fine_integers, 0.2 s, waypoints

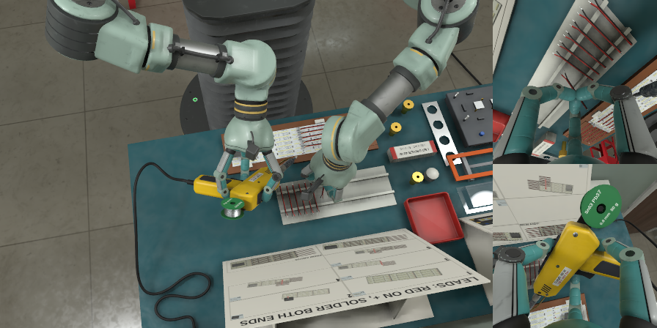R 592 -95 173, 67 -19 -72, -51 -82 -27, 63, tips 0 -42 146, 33 18 146, -34 20 146. L 565 93 37, 0 0 -100, -39 -92 0, 1, tips 0 10 132, 6 -4 132, -7 -4 132. Base. Camera 859 -129 951, -38 5 -92, 18 98 -2
59163,-9525,17327,-27141,9390,-11626,6335,0,-4156,14606,3332,1849,14640,-3388,2002,14567,56547,9308,3673,-30765,6290,40,91,0,970,13200,646,-360,13224,-719,-407,13237,0,0,0

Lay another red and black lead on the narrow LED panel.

59152,-9501,17399,-27163,9369,-11640,4866,100,-1248,13704,512,-1040,12942,-1802,913,13993,53065,9840,4242,-28561,13050,46,0,0,715,13049,228,-172,12951,-323,-228,12946,-4,2,-1
